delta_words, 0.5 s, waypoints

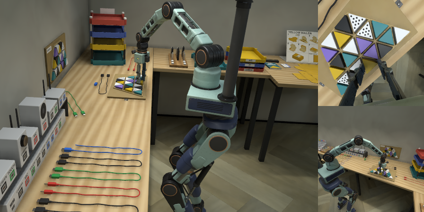R -71 730 1943, 0 100 1, 49 -1 87, 47. Base. Camera 788, 3 43 90, 100 -7 0

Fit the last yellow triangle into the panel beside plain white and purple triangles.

R left 1 down 5 near 1 tipaway 0 close 5 B500500500
